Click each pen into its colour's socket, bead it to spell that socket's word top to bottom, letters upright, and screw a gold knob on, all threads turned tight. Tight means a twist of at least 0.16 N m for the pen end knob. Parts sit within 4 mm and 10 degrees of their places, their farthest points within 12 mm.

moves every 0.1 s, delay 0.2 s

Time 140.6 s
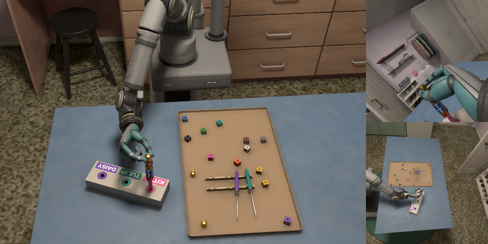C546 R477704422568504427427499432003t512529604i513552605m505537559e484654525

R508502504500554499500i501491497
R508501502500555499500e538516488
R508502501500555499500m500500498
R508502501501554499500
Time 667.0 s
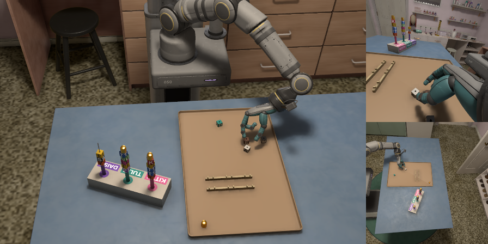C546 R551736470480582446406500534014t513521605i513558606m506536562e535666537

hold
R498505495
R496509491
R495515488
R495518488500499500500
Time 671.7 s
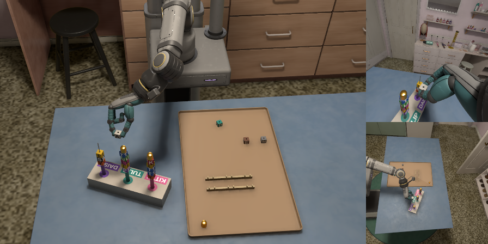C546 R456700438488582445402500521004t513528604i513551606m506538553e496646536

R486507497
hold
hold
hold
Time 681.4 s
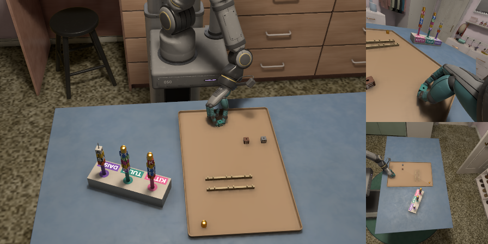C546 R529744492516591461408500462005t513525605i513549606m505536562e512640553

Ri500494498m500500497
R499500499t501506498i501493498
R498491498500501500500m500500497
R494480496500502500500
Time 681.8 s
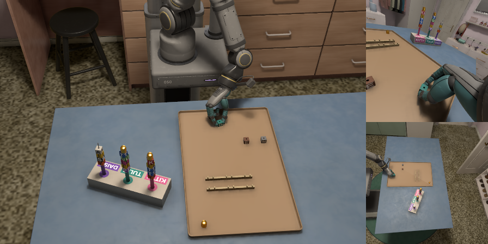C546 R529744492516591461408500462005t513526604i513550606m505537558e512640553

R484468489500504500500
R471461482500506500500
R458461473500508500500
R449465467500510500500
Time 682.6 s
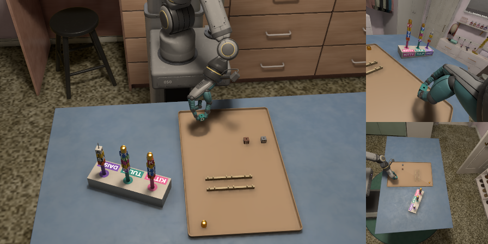C546 R511726480511591459403500474005t513526604i513550606m505537555e502636560

R438474460500512501500t501507498
R438474460499512501500
R439474461499512501500t501508498
R439474461499512500500e497509476
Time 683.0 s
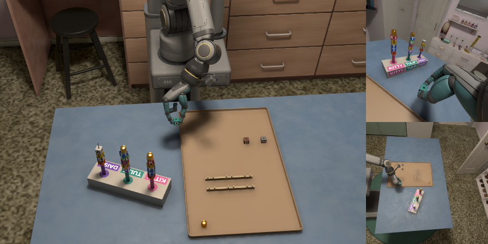C546 R492717467506591459401500487005t513526605i513550606m505538555e500636558

R439474461500512500500t501509497i501491497m500500499
R439474460500512500500t501510497i501490497m500500498
R439474460500511501500t501511496i502488496
R440475461499511501500t501512496i502487495
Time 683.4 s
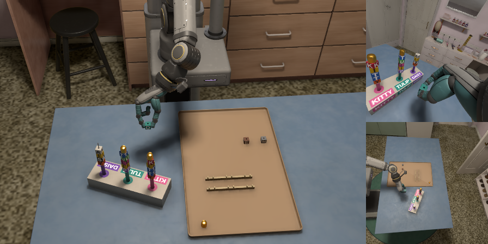C546 R473709454500591458400500500005t513527604i513550606m505538555e498639550

R441477462499511501500t501514496i502486495
R445482464499511500500
R455493471499509500500m500500499
R468503479499506500500
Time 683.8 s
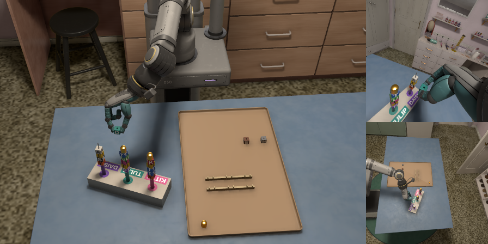C546 R454700441495591459401500513004t513527604i513550605m505538553e495645538

R482507488
hold
Rt501511497i502488496
Rt501507498i501492498
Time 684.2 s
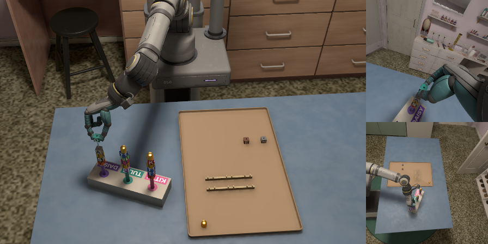C546 R444700435492591459402500519004t513527604i513550606m505538552e490654528

Rt501506498i501493498m500500501
hold
Rm500500502
hold
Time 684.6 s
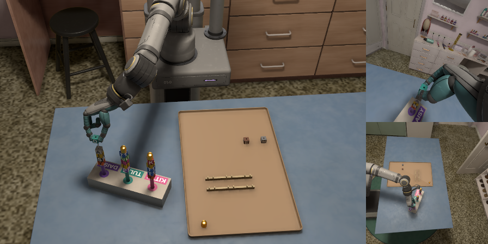C546 R444701434492591459402500519005t513527604i513550606m505538553e490654528

R500500501
hold
hold
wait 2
R500505500
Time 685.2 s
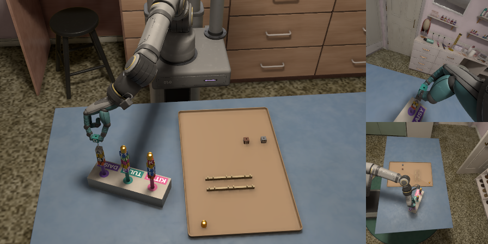C546 R444700435492591458402500519005t513526604i513550606m505538554e490654528

R500509501
R501513501
R500516501
R500518500
R500520500
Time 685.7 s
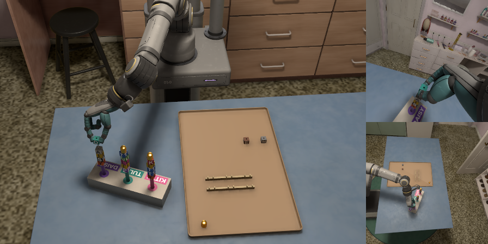C546 R444702435492591458402500519005t514526604i513550606m505538554e491654528

R500516500
hold
hold
hold
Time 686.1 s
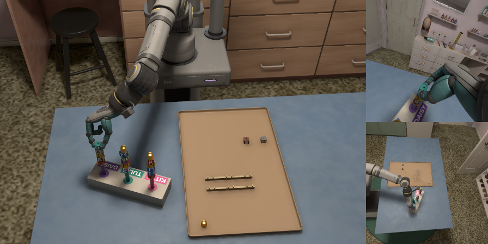C546 R444708435492591458402500519005t514526604i513550606m505538554e491655527

Rt500506499i501495499
Rt500502500i500498500
Rt500499500i500501500
Rt500499500
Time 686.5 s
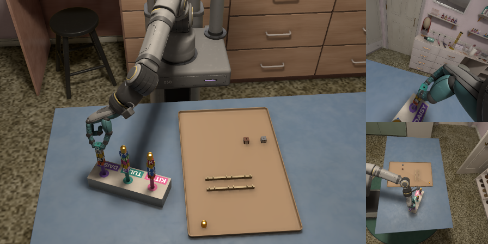C546 R444708435492591458402500519006t514526605i513550606m505538554e491655527

Rt500498500i500502500
Rt500498500i500503500
Rt500495500i500507500m500500501
Rt500497500m500501503
Rt499499500i499503500m500499505
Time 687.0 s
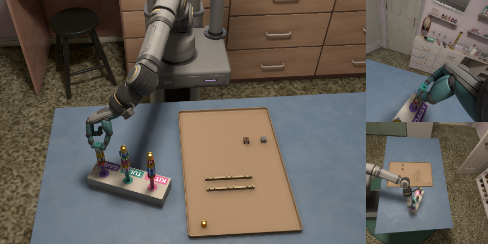C546 R444708435492591458402500519009t514524605i513553606m505538555e491655527

hold
Rm500500502
Rm500500502
R500500501
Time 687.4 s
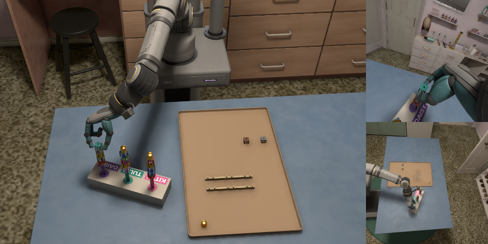C546 R444708435492591458402500519014t513521605i512558606m505537559e491655527

R500492504m500500502
R501482508499499500500
R504466513498497500500m500500502
R510456515498495500500e506476526
R524457507496492500500
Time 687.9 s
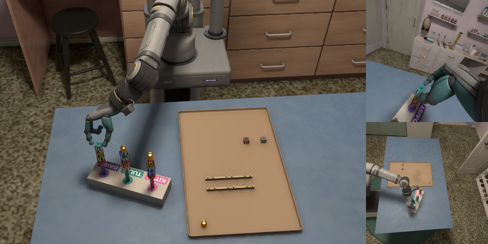C546 R444705436492590458402500519014t513521605i512558606m505537561e491653528

R540466494495490499500
R552479480494488499500
R558490471494487499500
R561498466493487499500
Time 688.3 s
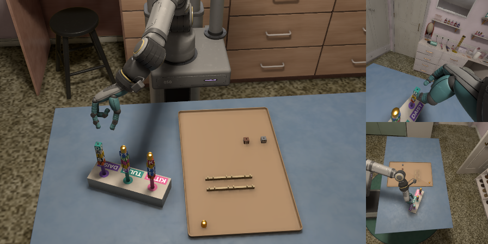C546 R455691436497588453400501509014t513521605i512558606m506537563e494647536

R562501464493487499500
R563502463493487499500
R562502463493487499500
R562502463492487499500
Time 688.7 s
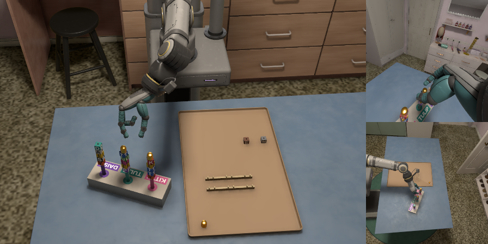C546 R472690427504585448400502496013t513521605i512558606m506537563e497648534

R562502464492486499500
R562503464492486498500
R560507465493486498500
R552521469493487499500e517527482
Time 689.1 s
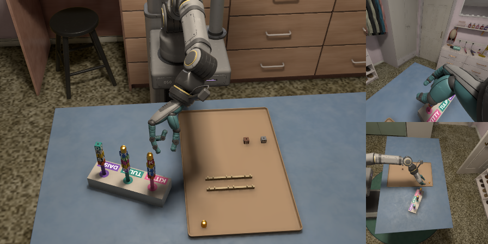C546 R492690415513581442402502482013t513521605i512558606m506537563e502654528

R541538475493488499500e516521488
R526554485494489499500
R513565492495491499500
R504571498496492499500
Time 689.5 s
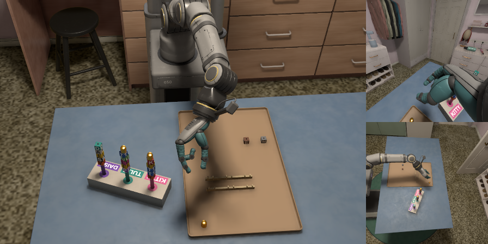C546 R509697406522576439405502468013t513521605i512558606m506537563e507663522

R500574500496493499500
R499572501497493499500
R499567502497494499500
R499555502498495500500e515519495
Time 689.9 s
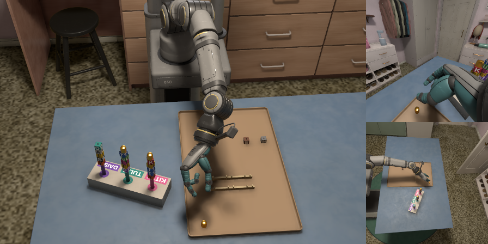C546 R511718404528573437408501460013t513521605i512558606m506537563e510666521

R499543502498496500500e515517496
R499526501
R499514500
hold
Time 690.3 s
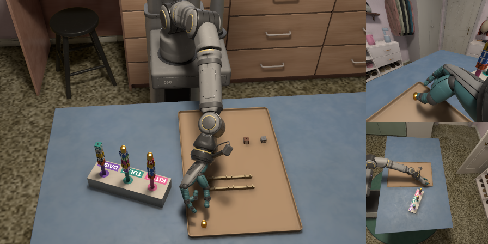C546 R511735405531571437411500455013t513521605i512558606m506537563e514672519

hold
hold
hold
R501504496
R504508491
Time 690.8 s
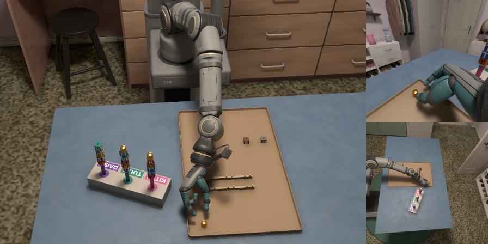C546 R511737405532571437411500454013t513521605i512558606m506537563e515674518

R506513487
R507516486
R505517489
R503516492
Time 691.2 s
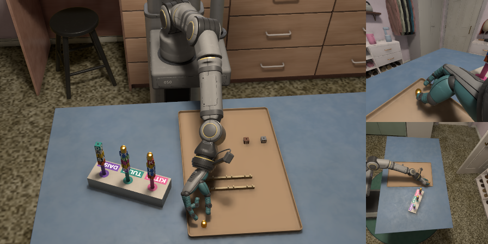C546 R513739402532571437411500455013t513521605i512558606m506537563e514677517

R501512496
hold
hold
hold
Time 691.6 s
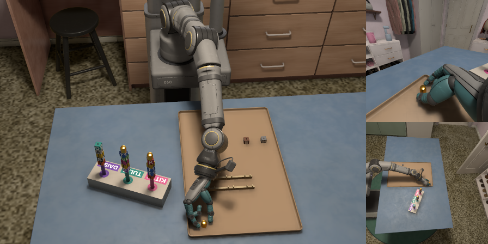C546 R514744399532571437411500455013t513521605i512558606m506537563e513684514

Rt500504500i501494500
Rt500506500i501492500
Ri501492500
Rt500505500i501492500
Rt499502499i500496499
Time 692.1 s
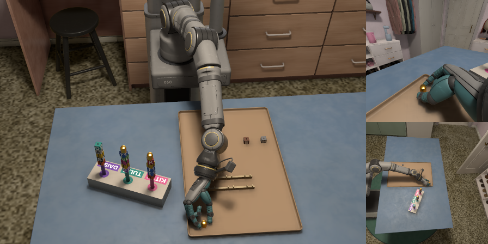C546 R514744399532571437411500454007t513525605i513552606m506537563e513684514

Rt500506498i501492497m500500499
Rt501510497i502489495m500500497
Rt501509497i501495497
Rt501508498i501497498m500500497
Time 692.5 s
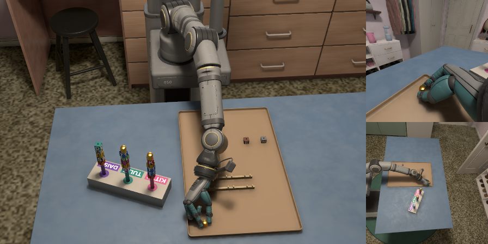C546 R514744399532571437411500455005t513525605i513548607m506537563e513684514

Rt500507498m500500497
R500499500t500505499i501494498
R500491500500501500500m500500498
R500479500
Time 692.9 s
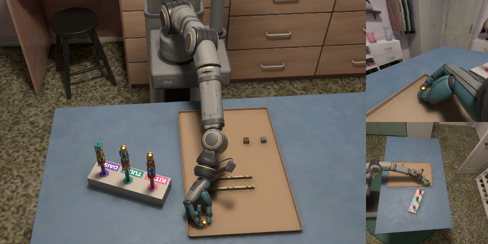C546 R514744399532571437411500454004t513526604i514549606m506537559e513684514

R499463500500503500500
R499449500500504500500
R500438501500504499500
R500431501500504499500
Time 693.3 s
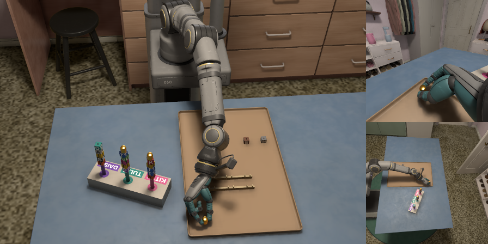C546 R514739399531571437410499456005t513526605i514549606m506537557e512681515

R500428501500505500500e494476509
R499427501500505500500e496483507
R497427502500506500500
R492430505500506500500
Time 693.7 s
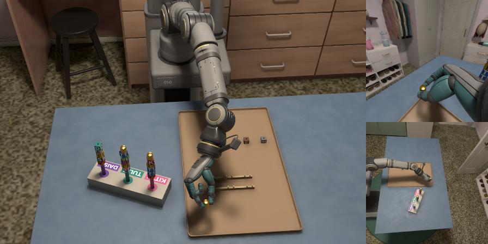C546 R514718399528571435408500460005t513526605i514549606m506537557e510673517

R477443513500507500500
R461460522500508500500
R447478530500509500500
R439490534500510500500
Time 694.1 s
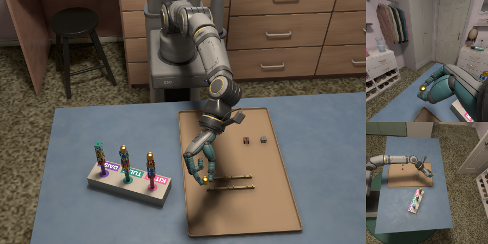C546 R512696400524571434406500466005t513526605i514549606m506537557e508669519

R436497535500510500500t501507498m500500499
R435500535500510500500t501508498
R434501536500510500500t502509498i501493498m500500498e487473527
R435502536501509500500t501507498e488477525
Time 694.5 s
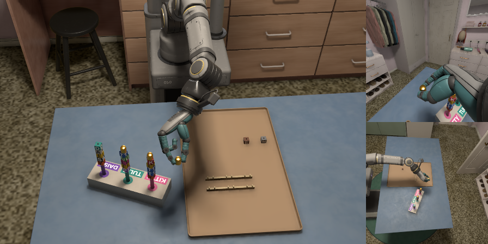C546 R494690409517571431403500476005t513526605i514549606m506537557e503655528

R435502536501510500500t501508498i501492497m500501498
R435502536501510500500t500506498
R435501535500510500500t500505499i500495498
R436503534500509500500m500499501
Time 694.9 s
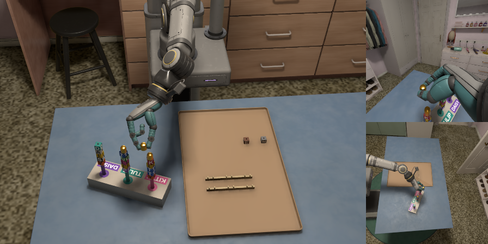C546 R473690420510571430401500486004t514527604i514549606m506537555e499647536

R442512531500509500500
R451523527500508500500m500499502
R467530518
R481531511501504500500
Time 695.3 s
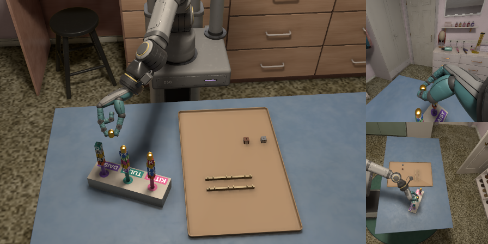C546 R453691431503570429400500496005t514526605i513549605m506537555e495643541

R492523505
hold
R499506500500500500500
hold
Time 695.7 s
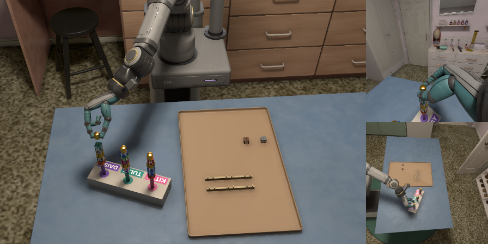C546 R444699435499571429400500501004t514526605i513549605m506537556e494644540

hold
R500501500
R500502500
R499503500499500498500
R499505499498500497500
R499506499497500497500
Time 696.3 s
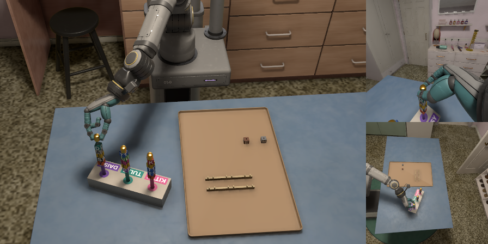C546 R444700435499571429400500501004t514526605i513549605m506537556e494644540

R499506499497500497500
R499506499498500497500
R499506500498500497500
R500507500
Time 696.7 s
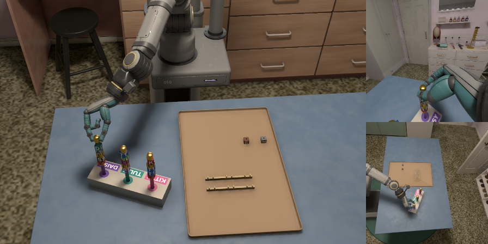C546 R444701435501569428400503501004t514526605i513549605m506537556e494644540

R500508500
R500508500
R500507500
hold
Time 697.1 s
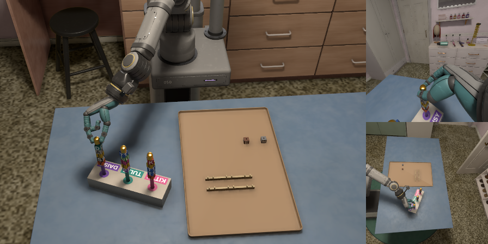C546 R444703435503568427400505501004t514526605i513549605m506537556e494644539

Rt499507498i501494499
Rt498508497i501493498m500501499
Rt499509497i502492497m500501498
Rt499510497i502490497
Rt499512497i501489497m500500498
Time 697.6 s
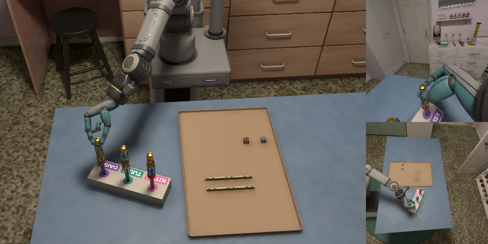C546 R444704435503568426400505501004t514526604i514549605m506538554e494645539

R499500501
R500498501500500499500i501489496
hold
R500502501
R500504501t500508497i501493497
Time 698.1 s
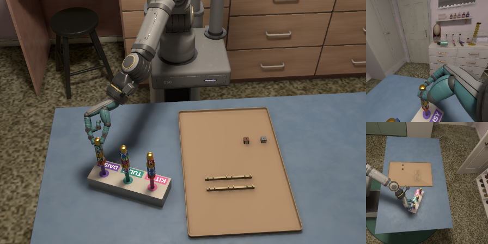C546 R444704435503568426400506501004t513526605i513548606m506537553e494644539

R500505501t501509497i502492497
Ri501493498
Ri501492497
Rt499510497i501490497
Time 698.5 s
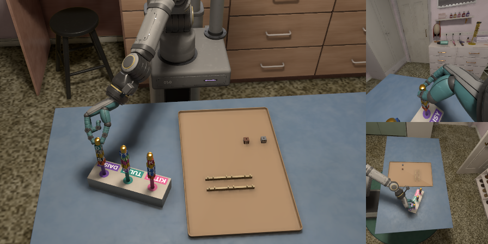C546 R444704435503567426400506501004t513526604i514549605m506537553e494644539

R499504500t500511496i502489496
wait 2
R499500501t499511497
R499497501
R499498501
R500501501
R500503501
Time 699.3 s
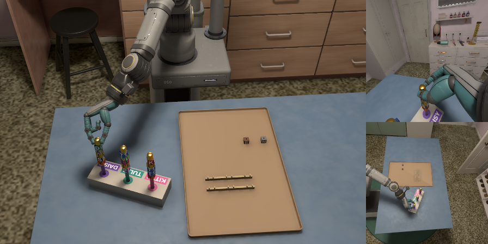C546 R444704435503568426400506501004t513526604i514548605m506537553e494644539

R500505501
Rt501512497
hold
hold
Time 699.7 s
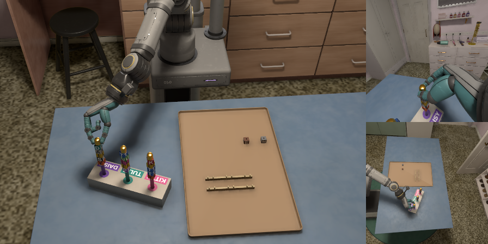C546 R444704435503567426400506501004t513526604i514548605m506537553e494644539

R499500500
R499497500
R499498500
R499501500
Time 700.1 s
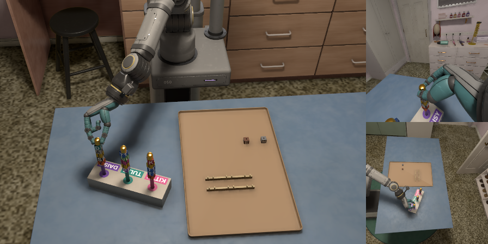C546 R444704435503567426400506501004t514526605i514548605m506537553e494644539

R499504500
R500505500
R500505501t502510497i501492498
Rt501509497i500493498
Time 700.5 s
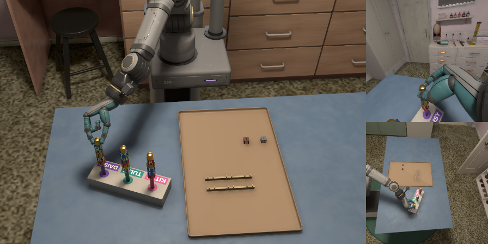C546 R444704435503568426400506501004t513526605i514548605m506537553e493644539

Rt501511496i501492497
Rt500512496i501490496
hold
hold
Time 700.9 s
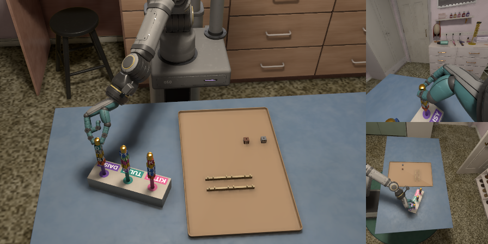C546 R444704435503567426400506501004t514526604i514549605m506537553e493644539

R500500499
R501497499
R501498498
R501501499t500510497i501492497e504500500
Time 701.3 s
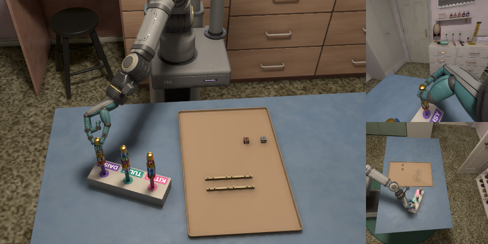C546 R444704435503568426400506501004t513526604i513549605m506537553e493644539

R501504499t501509498i501493498e504500499
R501505500t502510497i501491497
R500505500t502507499i501494499
Rt501505499i501495499m500500501
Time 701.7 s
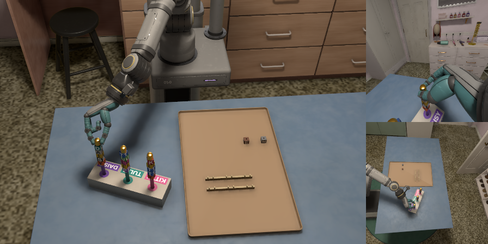C546 R444704435503568426400506501004t513527604i513549606m506537553e494645539

Rt500506498i501494498
Rt500508498i501492498
Rt500509497i501492497
Rt500510497i501491497m500500499
R501502500t500512496i501489496
R500498501
R500498502
R500500502t501511497
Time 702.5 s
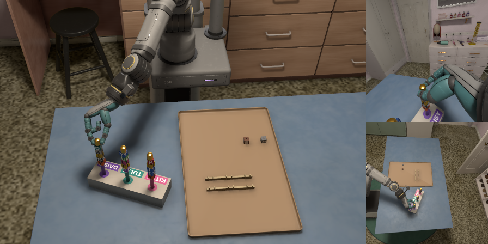C546 R444704435503567426400506501004t514527604i513549606m506537553e495645538

R500502502t501507498i501492498
R500504501t501509497i501491497
R500505501t502510497i502490497
Rt501511497i502489496
